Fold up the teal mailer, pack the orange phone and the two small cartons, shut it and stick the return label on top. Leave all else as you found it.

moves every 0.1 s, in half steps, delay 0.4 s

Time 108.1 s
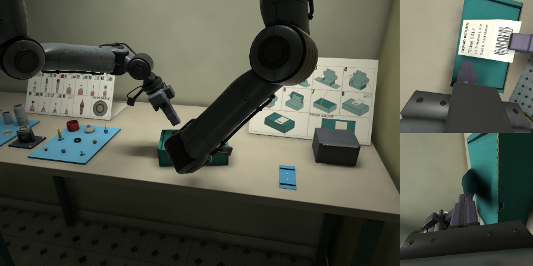C527 R496610464498521598500598479000e539532385 L484611482546589500501500400000e398538426

R499504502 L506522500
R500500500500500500513 L502514501
L501512498500498500500
hold
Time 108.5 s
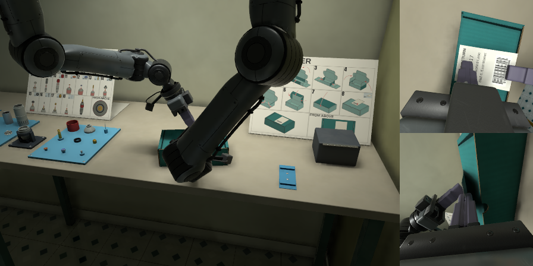C527 R497614462499521598500598479000e532533387 L496616482546589500501500400000e408538430

hold
hold
R501500498
hold
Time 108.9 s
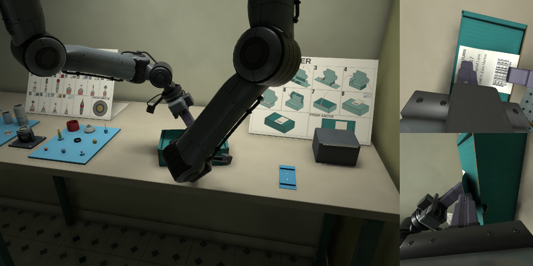C527 R497614463499521598500598479000e532533387 L497617482546589501501500400000e409538431

hold
hold
hold
hold
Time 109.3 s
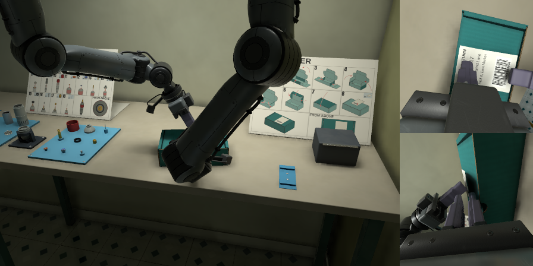C527 R496615462499521598500598479013e532533387 L497617482546589501502500400000e409538431

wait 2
R502498484
R503496465
R505496444
R512492434500500500517 L501506498
R529484434 L500496494
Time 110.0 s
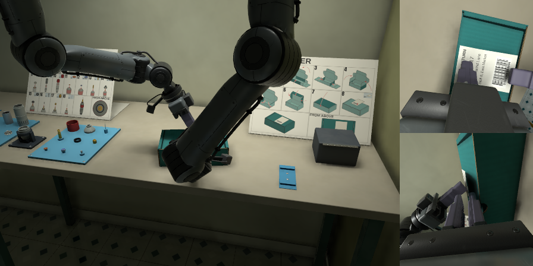C527 R496614462499521598500598479013e532533387 L497617482546589501502500400000e409538431

R546478443500500500537 L501486487
R565472457 L502484468
R578468471500500500540 L500494451
R592464481501500498527 L502508458
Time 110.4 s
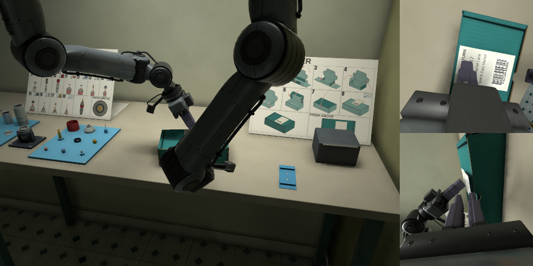C527 R500612448499521598500598479014e533529379 L497617482545589501502500400000e409538430

R595462489501500498537 L501518477
R593462499 L500518494
R584468501 L499516497
R551480501
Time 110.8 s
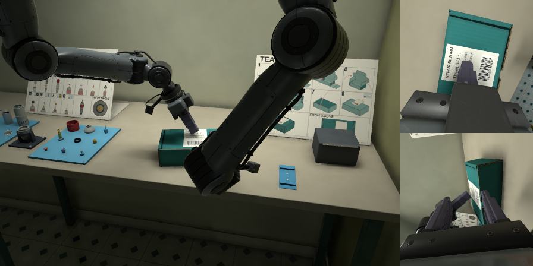C527 R514606441498521598500598479065e545524373 L497615474546589501502500400000e406539426

R519494501 L499506497
L500496494
L499484487
L501482466
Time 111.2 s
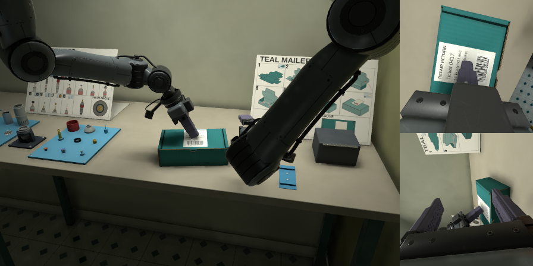C527 R533599440498521598501598479094e564516370 L497617473546589501502500400000e405539424

L501490449
L502502453
L500512474
L501516492
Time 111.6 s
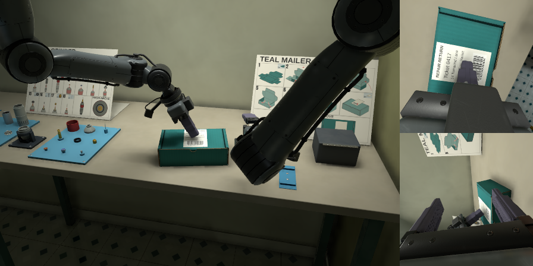C527 R533599440499521598501598479094e566516370 L497615470546589501502500400000e405539423

L501516498
L500514504
L500510506
L499510508
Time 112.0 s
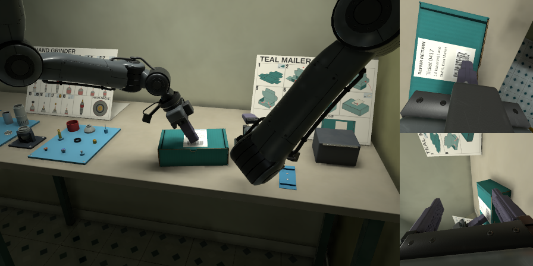C527 R533599440499521598501598479094e565516370 L497616462546589501502500400000e401539417

hold
hold
hold
hold
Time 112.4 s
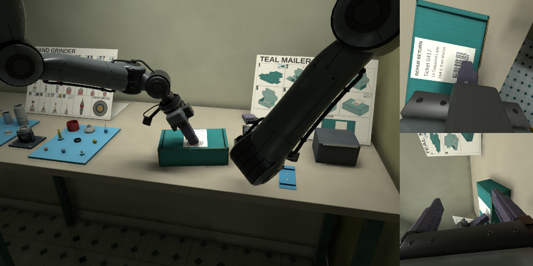C527 R533599440499521598501598479094e565516370 L497618462546589500501500400000e402539418

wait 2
L499500508
L494486509502500501540
R499500502 L475460507502500501540
L450444506500500500540
L428448508500500500540
L419458508500500500540
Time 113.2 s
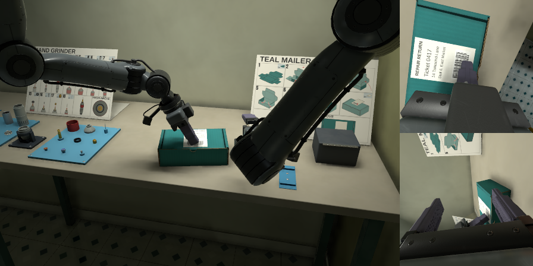C527 R533599440499521598501598479094e565516370 L497618462546589500502499400000e402539418

L415462507500500500540
L413462508500500500540e450484484
L413462508500500500538
L421466509
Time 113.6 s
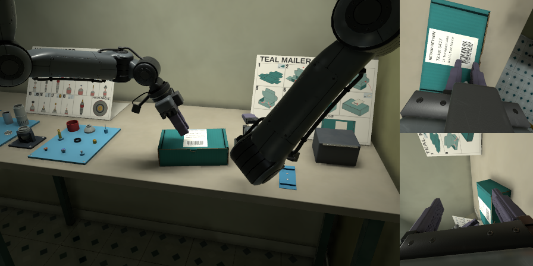C527 R533599440499521598501598479094e565516370 L487607464546589501502500400027e395538415

L452478507
hold
L503500499
hold
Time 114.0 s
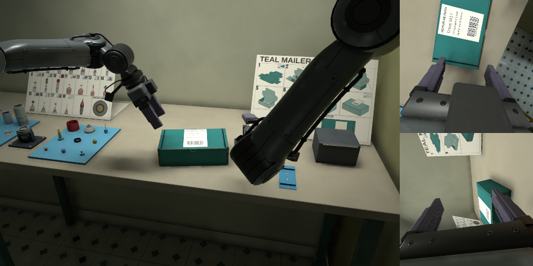C527 R533599440499521598501598479094e565516370 L468599466546589501502501400085e383535411

hold
hold
hold
hold
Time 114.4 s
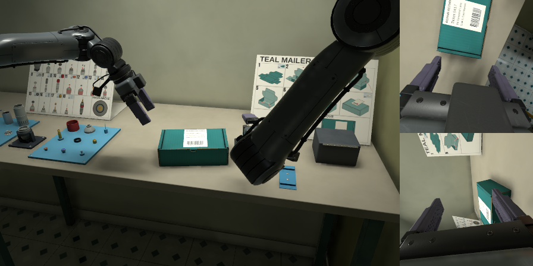C527 R533599440499521598501598479094e565516370 L462596467546589501502500400094e378533411

hold
hold
hold
hold
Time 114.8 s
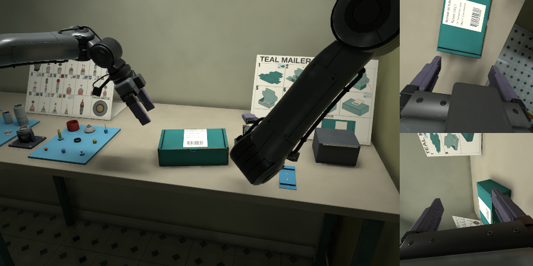C527 R533599440499521598501598479094e565516370 L462596467546589501502500400094e378533411

hold
hold
hold
hold
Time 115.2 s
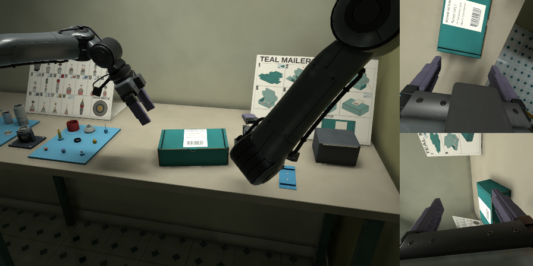C527 R533599440499521598501598479094e565516370 L462596467546589501502500400094e378533411

done
